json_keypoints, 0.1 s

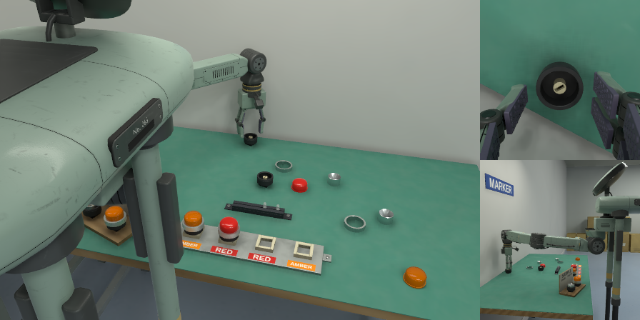R 868 -130 58, 0 0 -100, -54 84 0, 62. Base. Camera -377 -400 716, 83 20 -52, 24 -97 1
{"arm": {"points": [867.9, -130.6, 177.6, 889.9, -165.2, 57.6, 845.8, -95.7, 57.7]}, "base": [0.0, 0.0, 0.000]}

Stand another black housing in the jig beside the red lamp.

{"arm": {"points": [868.5, -130.9, 157.9, 890.5, -165.6, 37.9, 846.4, -96.1, 37.9]}, "base": [-0.1, 0.0, 0.000]}
